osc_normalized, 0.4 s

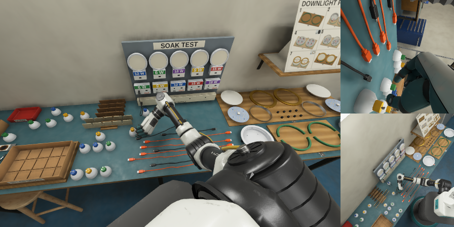R 492 -148 70, 53 64 -56, -77 64 0, 14, tips 15 26 125, 15 67 125, 7 43 74, -10 40 66, -21 39 60. Base. Head -36 50. Camera 55 -49 717, 52 -38 -77, -59 -81 0

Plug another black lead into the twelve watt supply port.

[-0.008, 0.003, -0.064, 0.002, 0.001, -0.028, 0.70, 0.000, 0.000, 0.000, 0.001, 0.007, 0.000, 0.000, 0.000, 0.000, 0.000, 0.000, 0.000, 0.000, 0.000, 0.000, 0.000, 0.000, 0.000, 0.000, 0.000]
